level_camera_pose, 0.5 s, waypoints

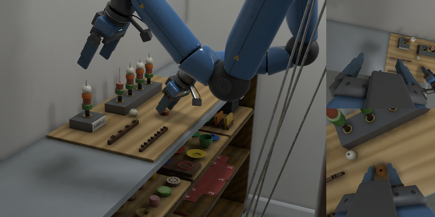R 19 612 1593, -44 82 36, 64 0 77, 41. L -169 343 1241, -46 87 21, 42 0 91, 94. Base. Camera 651, 1 36 93, 100 -2 0
R505653648456582536564500577041 L458586560454587521542500591094 B500500500

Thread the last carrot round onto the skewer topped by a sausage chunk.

R505655648456582537564500577022
